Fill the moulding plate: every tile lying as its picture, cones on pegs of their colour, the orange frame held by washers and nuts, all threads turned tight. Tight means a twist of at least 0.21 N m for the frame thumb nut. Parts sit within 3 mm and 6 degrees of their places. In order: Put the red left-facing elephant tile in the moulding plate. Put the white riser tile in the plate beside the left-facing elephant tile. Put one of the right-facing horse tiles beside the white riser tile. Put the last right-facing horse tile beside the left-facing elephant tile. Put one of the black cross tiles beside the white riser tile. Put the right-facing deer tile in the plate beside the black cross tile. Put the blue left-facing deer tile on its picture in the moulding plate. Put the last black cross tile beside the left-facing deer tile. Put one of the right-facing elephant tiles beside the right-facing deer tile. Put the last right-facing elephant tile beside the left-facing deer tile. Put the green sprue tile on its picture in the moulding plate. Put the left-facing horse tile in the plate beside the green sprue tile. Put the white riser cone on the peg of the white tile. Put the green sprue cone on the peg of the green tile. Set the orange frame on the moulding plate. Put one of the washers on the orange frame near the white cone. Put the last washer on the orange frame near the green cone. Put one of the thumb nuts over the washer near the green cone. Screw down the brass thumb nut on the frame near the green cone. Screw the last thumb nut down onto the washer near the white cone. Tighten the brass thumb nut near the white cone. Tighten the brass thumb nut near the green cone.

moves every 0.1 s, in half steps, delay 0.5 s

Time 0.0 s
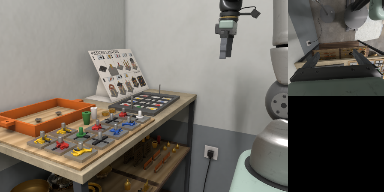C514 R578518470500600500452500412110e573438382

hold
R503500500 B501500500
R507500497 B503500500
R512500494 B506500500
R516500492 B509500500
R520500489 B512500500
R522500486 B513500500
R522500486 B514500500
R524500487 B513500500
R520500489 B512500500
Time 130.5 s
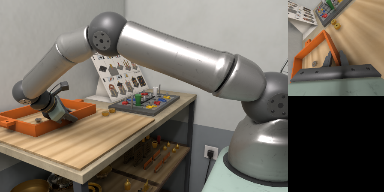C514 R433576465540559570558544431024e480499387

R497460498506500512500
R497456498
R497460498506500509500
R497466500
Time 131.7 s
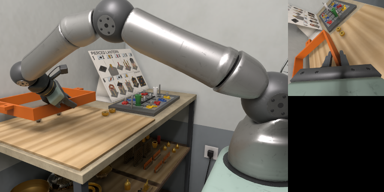C514 R432563465539559571557545431024e483491386

hold
hold
R497494500
R497492500
hold
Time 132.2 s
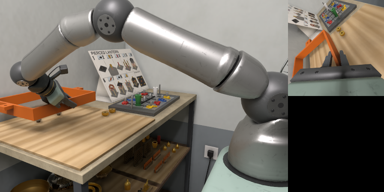C514 R432563465539558571556546432024e483491385

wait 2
R497494500
R497490500
R498484499
R498478499
R506470499
R517466500
R537464499
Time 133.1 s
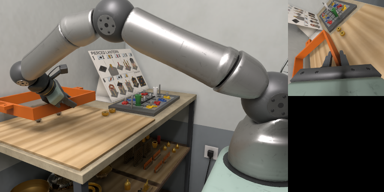C514 R432562465539558571556546431024e483491385

R557464499
R579470502
R591478506
R597486512
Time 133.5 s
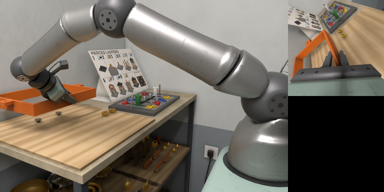C514 R434557465539558571557546432024e485487385

R596492514503502507500
R594494520
R589494524
R587494530
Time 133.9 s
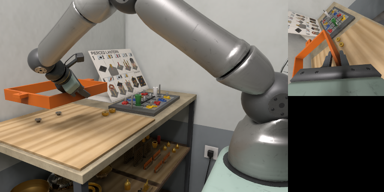C514 R451552466538558572557547432024e495472381

R585494533505500506500
R581494538
R577494540
R575494546
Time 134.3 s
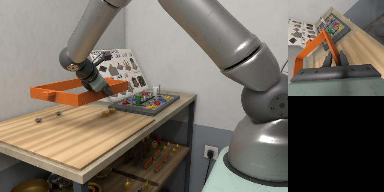C514 R472552471537559572557546432024e504462381

R573494549
R569494554504500508500
R566494559
R563492564
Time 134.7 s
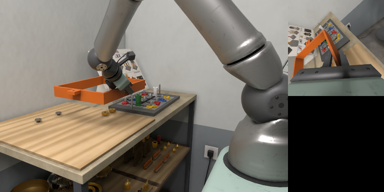C514 R491552480537558572558547433024e510457383

R559492569
R557494572505500506500
R556494577
R550492582504500508500
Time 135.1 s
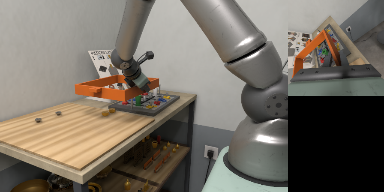C514 R507552492536559572558547433024e514456389

R546492587
R544494587
R538496585505498506500
R528502574
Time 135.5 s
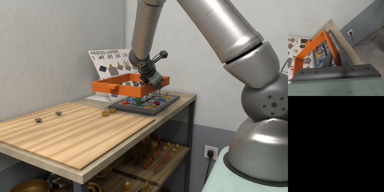C514 R520552508537558572558546433024e515458399

R519510560
R509518536
R500524517
R495526504
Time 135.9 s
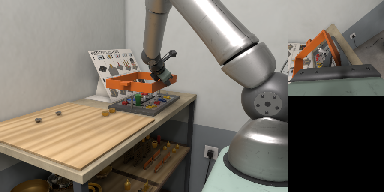C514 R531552528537559572559546433024e518463413

R494526501
R497520500
R497512500
R496504499
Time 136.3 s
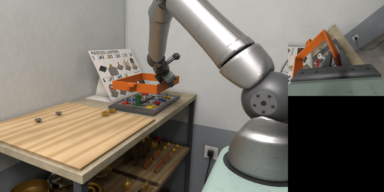C514 R534557537536558573559546434024e517470421

R496498499
R498494499504500508500
hold
hold
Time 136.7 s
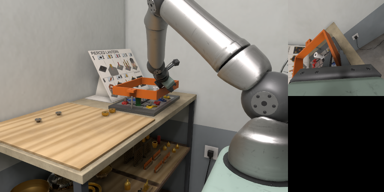C514 R534563537536558573559546434024e513474422

hold
hold
hold
hold
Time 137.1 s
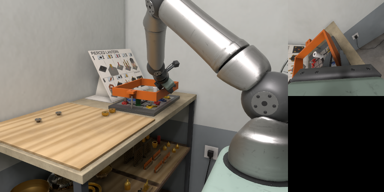C514 R534564537536558573559546434024e513474422

hold
R497492500
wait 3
R497496500
R497498500504498508500
R497502500501498508500
R498504499
R499506502
R496510499504498508500
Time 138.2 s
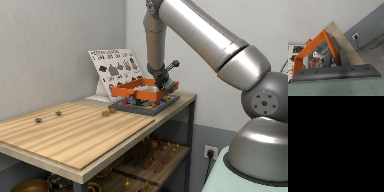C514 R534564537536558573559546434024e513475422

R496514499
R498516499
R497516500
R497514500
